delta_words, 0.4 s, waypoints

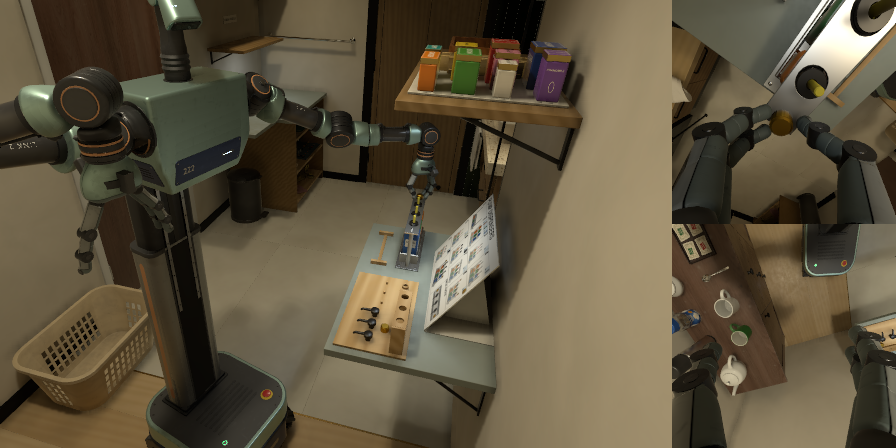R -331 392 595, 0 100 0, 50 0 87, 126, tips 0 -75 146, 12 74 147, -12 74 147. L 333 715 1454, 0 100 0, -94 0 -33, 25, tips 0 22 146, 12 -20 147, -12 -21 147. Base. Camera 882, 1 51 86, 100 -3 0

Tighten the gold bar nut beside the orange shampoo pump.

R right 0 L right 1 near 1 ccw 51 close 1t500500500i500500500m500500500 B500500500
